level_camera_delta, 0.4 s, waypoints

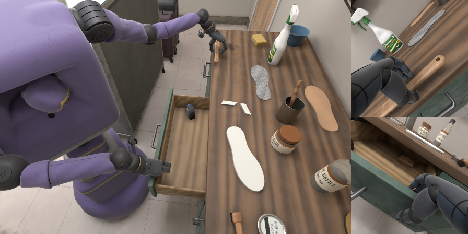R -95 741 298, 1 98 20, 99 1 -13, 49, tips 17 8 106, 26 72 106, 7 72 106. L 216 618 931, 2 100 3, -99 2 17, 35, tips 17 -15 105, 26 -66 106, 7 -66 106. Camera 834, -2 80 60, 100 3 0

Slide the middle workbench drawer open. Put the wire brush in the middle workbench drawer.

R500500500500500500495t500505500i500495500m500495500 L500501501500500500495t500495500i500504500m500504500
